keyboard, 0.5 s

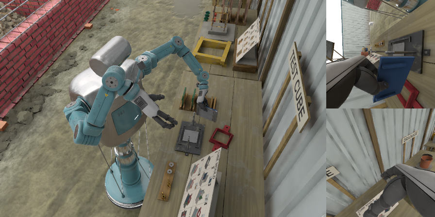R 2 662 605, 65 65 40, 34 21 -91, 96, tips 15 -12 123, 21 106 124, 4 106 125. L 269 1247 1138, 51 77 -39, 62 -1 78, 1, tips 17 -35 124, 16 -55 125, 6 -45 63. Base. Camera 1421, -2 73 68, 100 2 0

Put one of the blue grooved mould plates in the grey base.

L> a23 f5 s50 e32 x1
